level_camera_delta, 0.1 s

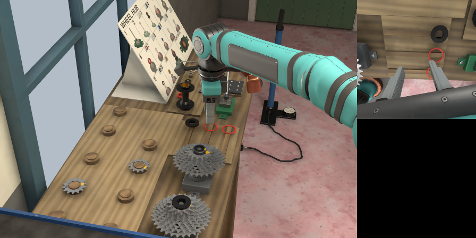R 84 803 1184, -1 100 0, -3 0 100, 49. Base. Camera 896, 0 57 82, 100 0 0

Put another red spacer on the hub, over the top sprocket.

R507531541501500500500 B500500500
